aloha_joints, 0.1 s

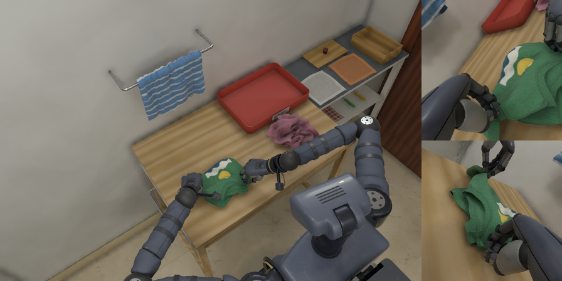R joints 87 49 -99 129 44 -46 52, 463 -52 836, 15 15 -98, 69 69 21, 0, tips 16 43 122, 21 58 125, 4 58 124, -13 56 122, -28 57 109. L joints 99 58 -99 119 70 -47 35, 524 151 890, 10 -8 -99, -81 57 -12, 0, tips 17 -45 122, 22 -57 126, 5 -53 125, -13 -49 122, -28 -51 109. Torso joints 562. Base. Camera -82 372 2099, 52 -26 -81, -54 -84 -8
[1.727, 1.019, -1.731, 2.077, 1.227, -0.827, 0.607, 0.00, 0.017, -0.045, 0.122, 0.022, -0.057, 0.126, 0.005, -0.053, 0.125, -0.013, -0.049, 0.122, -0.028, -0.051, 0.109, 1.519, 0.864, -1.724, 2.246, 0.773, -0.794, 0.915, 0.00, 0.016, 0.043, 0.122, 0.021, 0.058, 0.125, 0.004, 0.058, 0.124, -0.013, 0.056, 0.122, -0.028, 0.057, 0.109, 0.562, 0.000, 0.000, 0.000]

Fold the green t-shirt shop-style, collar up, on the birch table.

[1.727, 1.019, -1.731, 2.076, 1.226, -0.827, 0.608, 0.00, 0.021, -0.079, 0.101, 0.019, -0.031, 0.114, 0.005, -0.042, 0.118, -0.013, -0.049, 0.122, -0.027, -0.052, 0.109, 1.517, 0.860, -1.725, 2.240, 0.772, -0.793, 0.914, 0.00, 0.021, 0.075, 0.103, 0.019, 0.037, 0.116, 0.004, 0.048, 0.120, -0.013, 0.055, 0.122, -0.028, 0.057, 0.109, 0.562, 0.000, 0.000, 0.000]
